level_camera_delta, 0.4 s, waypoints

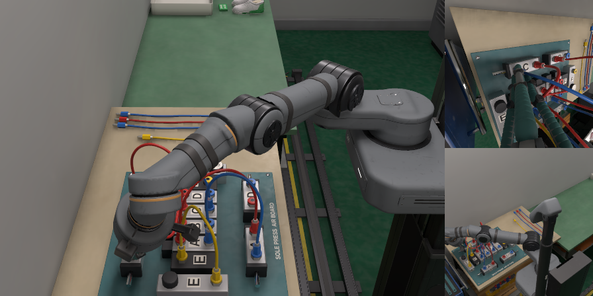R -174 778 728, -26 87 43, -55 -49 67, 17. Base. Camera 853, 0 59 81, 100 -1 0

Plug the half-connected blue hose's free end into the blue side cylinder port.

R502520501499501496483 B500500500
